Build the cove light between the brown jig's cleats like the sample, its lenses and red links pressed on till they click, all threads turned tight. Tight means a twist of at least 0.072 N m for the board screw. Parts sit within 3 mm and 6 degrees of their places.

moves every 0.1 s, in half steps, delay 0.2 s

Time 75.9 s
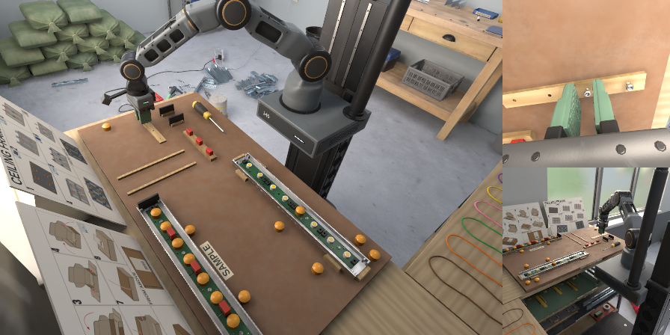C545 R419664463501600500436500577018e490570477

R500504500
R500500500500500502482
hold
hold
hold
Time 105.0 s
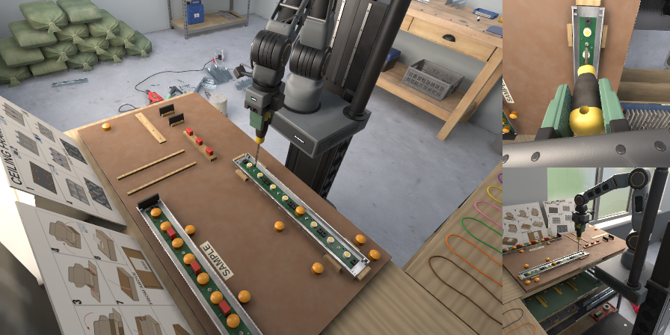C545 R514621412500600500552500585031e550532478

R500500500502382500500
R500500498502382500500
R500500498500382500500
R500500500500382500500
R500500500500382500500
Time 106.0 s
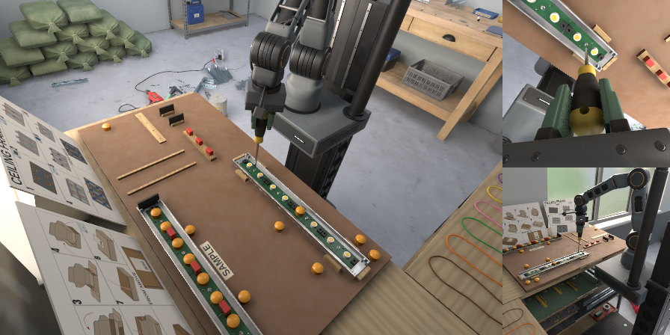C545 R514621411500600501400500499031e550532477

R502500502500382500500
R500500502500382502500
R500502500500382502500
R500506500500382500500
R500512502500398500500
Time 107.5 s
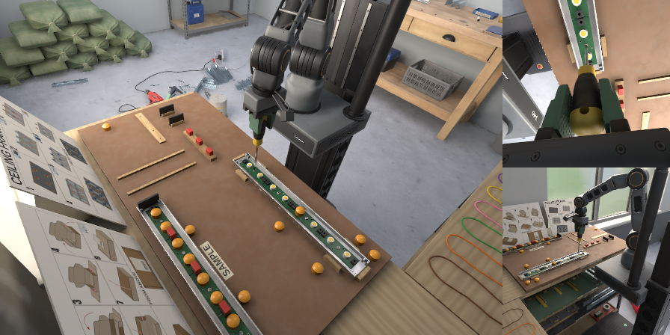C545 R514624411500600501415501447031e549532476

R500500500498616500500
R500500502500616500500
R498498502500614498500
R498498500500614500500
R500500500500614500500
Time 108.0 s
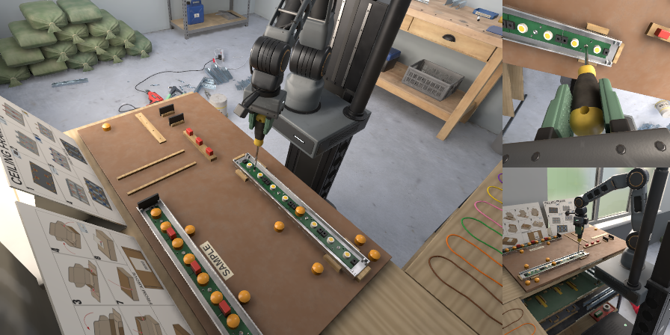C545 R514624412500600501414500551031e549532476

R502500500500614500500
R500500502500614500500
R500500502500616500500
R500500502498616500500
R500498500498614500500
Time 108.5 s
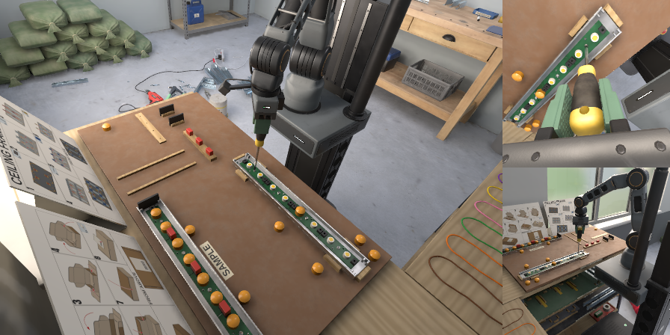C545 R514624412500600501493499600031e549532476

R500498500500614500500
R500500500500608500500
R500500500500566500500
R500500500500524500500
R500500500
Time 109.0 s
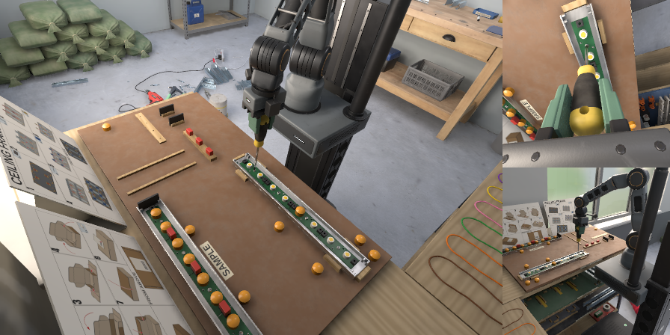C545 R514624412500600501589500545031e549532476

hold
R500498500
R500486500
R500476500500492500500
R500482502500452500500
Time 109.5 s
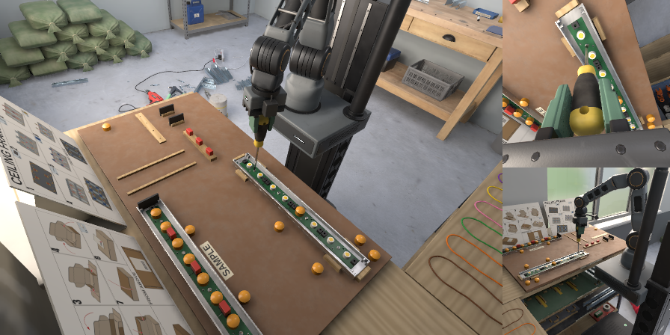C545 R514623412500600501594500535031e549532476

R500494500500410500500
R498500500500390500500
R498500500500386500500
R500500500500386500500
R500500500500386500500
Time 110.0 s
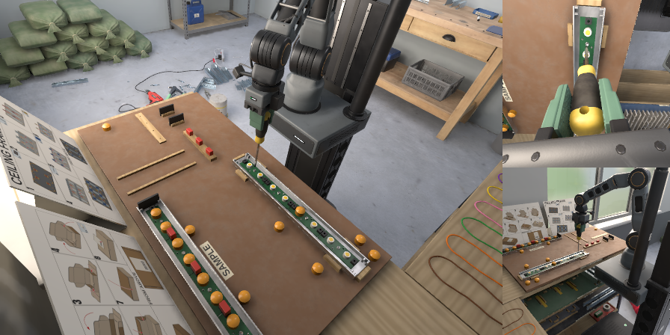C545 R514620412500600500551500586031e550532478

R500498498502386500500
R500498498502386500500
R500500500500384500500
R500500500500384500500
R500498500500386500500
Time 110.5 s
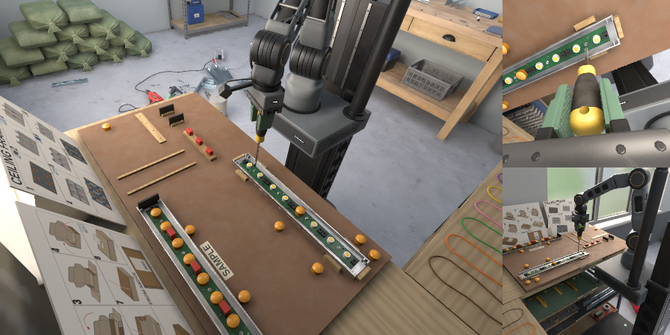C545 R514620411500600501448499585031e550532477

R502498500500386500500
R502498500500384500500
R500500500500386500500
R500500500500386500500
R500498500500384500500
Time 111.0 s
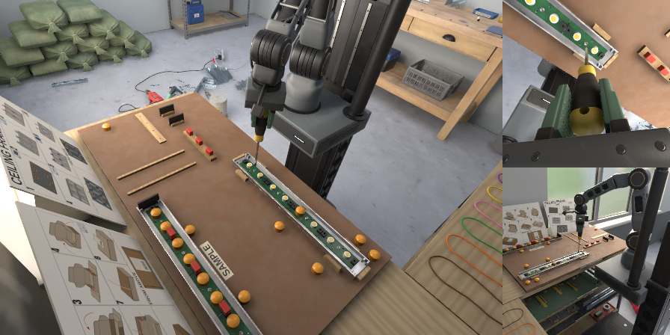C545 R514620412500600501400500504031e550532478

R502498500500384500500
R500498500500386500500
R500500502500386500500
R500500502500386500500
R500498500500386500500
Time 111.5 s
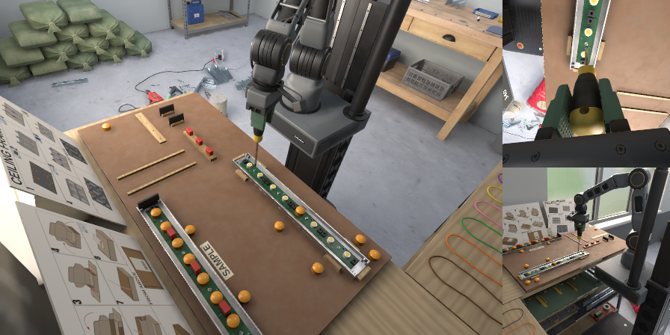C545 R514620411501600501459501409031e550532477

R500498500500392500500
R500500502500432500500
hold
R500498500
R500498500500500500500
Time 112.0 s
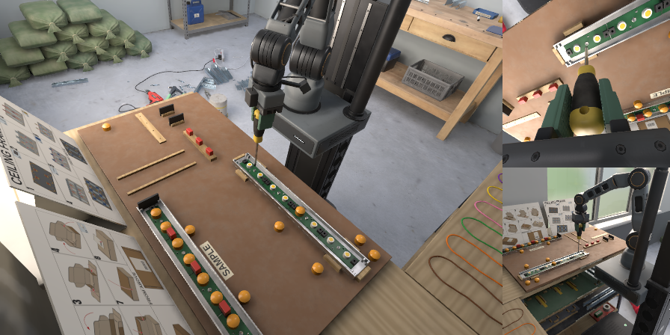C545 R514620412500600501541501409031e550532478

hold
R500502500
R500506500498498500500
R500510500
R500514500
R500516500500508500500
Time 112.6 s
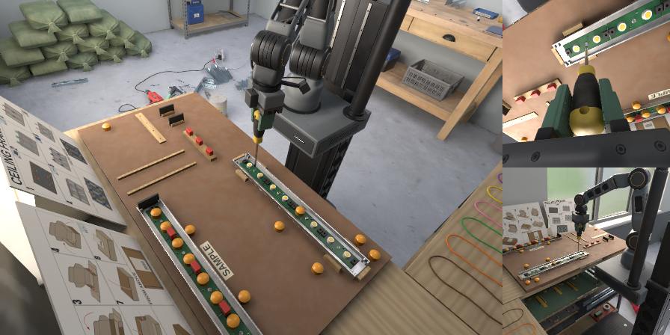C545 R515621412500600501542500409031e550532478

R500510500500548500500
R500502500500590500500
R500498498500610500500
R500498498500614500500
R500500500500614500500
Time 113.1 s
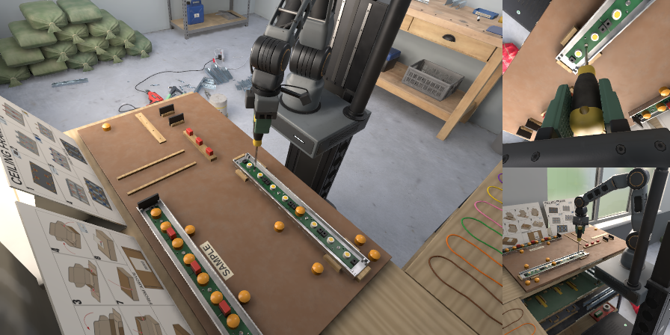C545 R515623412500600500497500400031e550532477

R500500500500614500500
R498500500500614500500
R498500500500616500500
R500498500500614500500
R500498500500614500500
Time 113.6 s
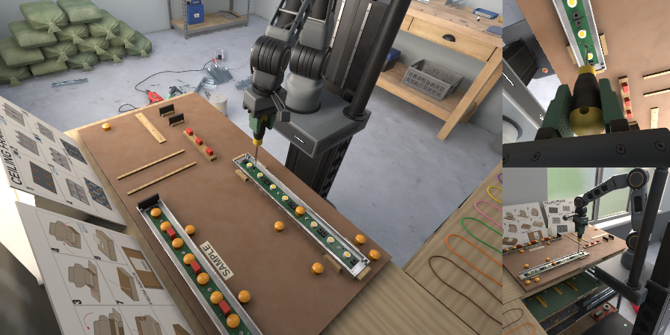C545 R514624412500600501410500456031e549532476

R500500500500614500500
R498500500500614500500
R498500502500616500500
R500500502500616500500
R500500502500614500500
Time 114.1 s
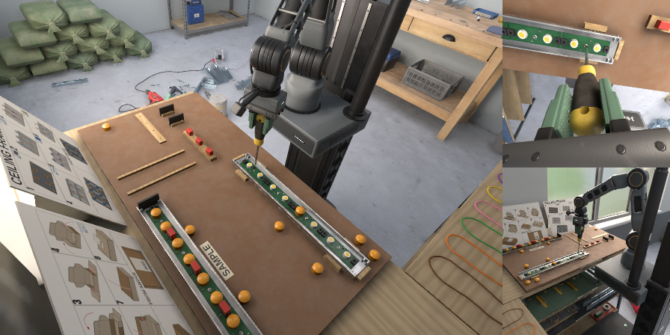C545 R514624411500600501419499559031e549532476

R500500500500614500500
R500500500498614500500
R500498500498614500500
R500498502500614500500
R500500500500616500500
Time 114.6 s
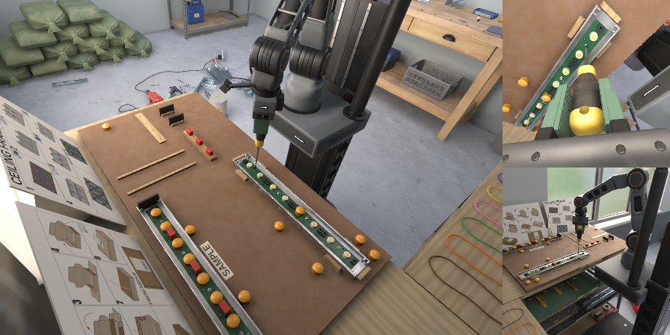C545 R514624412500600501503499600031e549532476

R502500500500616500500
R502500500500606500500
R500500500500566500500
R500500500500524500500
hold
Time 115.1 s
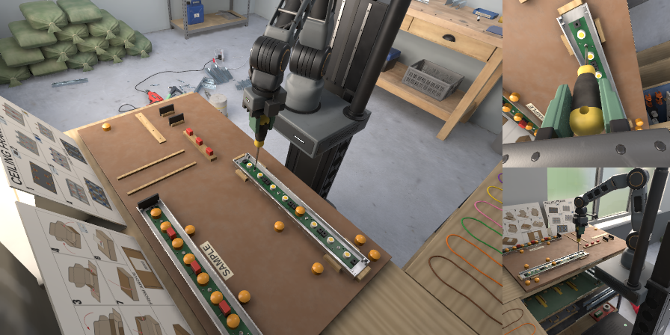C545 R514624412500600501592499540031e549532476

hold
R500486500
R500476500500492500500
R500482502500452500500
R498494500500410500500
